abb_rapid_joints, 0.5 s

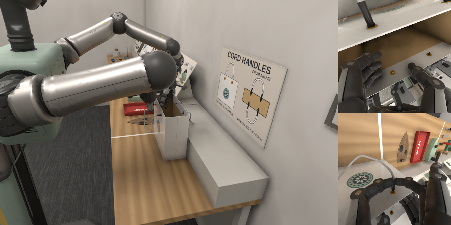R joints 105 9 -102 103 -43 0 93, 477 196 211, 13 57 -81, -12 82 56, 0, tips 0 -10 130, 23 84 143, 0 6 132, -23 77 146. L joints 120 25 -136 79 -63 61 -149, 544 184 214, -37 -30 -88, -27 -87 41, 57, tips 0 38 145, 23 -36 146, 0 -36 147, -23 -36 146. Torso joints 719. Base. Camera 299 -759 659, 26 86 -45, 96 -27 4
T_ROB_R: MoveAbsJ [104.7,9.0,-101.5,103.1,-43.4,0.3,93.3], vmax, fine, tool0;
T_ROB_R: g_MoveTo 0.0;
T_ROB_R: Set_thumb [0.0,-10.1,129.8];
T_ROB_R: Set_index [23.0,84.1,143.0];
T_ROB_R: Set_middle [0.0,5.6,131.7];
T_ROB_R: Set_ring [-23.0,77.1,145.7];
T_ROB_L: MoveAbsJ [120.3,24.9,-136.2,79.2,-62.6,61.0,-149.3], vmax, fine, tool0;
T_ROB_L: g_MoveTo 56.6;
T_ROB_L: Set_thumb [0.0,38.5,145.1];
T_ROB_L: Set_index [23.0,-36.3,146.3];
T_ROB_L: Set_middle [0.0,-35.9,146.6];
T_ROB_L: Set_ring [-23.0,-35.5,146.2];
Set_torso [719.0];
Set_base [0.0,0.0,0.0];

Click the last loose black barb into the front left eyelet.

T_ROB_R: MoveAbsJ [104.5,8.9,-101.7,100.3,-43.4,2.0,91.3], vmax, fine, tool0;
T_ROB_R: g_MoveTo 0.4;
T_ROB_R: Set_thumb [0.0,-0.7,123.4];
T_ROB_R: Set_index [23.0,88.5,140.1];
T_ROB_R: Set_middle [0.0,-9.6,121.2];
T_ROB_L: MoveAbsJ [120.6,25.9,-135.5,80.9,-62.6,60.0,-148.5], vmax, fine, tool0;
T_ROB_L: g_MoveTo 57.0;
T_ROB_L: Set_thumb [0.0,38.0,145.0];
T_ROB_L: Set_index [23.0,-36.4,146.2];
T_ROB_L: Set_middle [0.0,-35.7,146.9];
T_ROB_L: Set_ring [-23.0,-35.1,146.2];
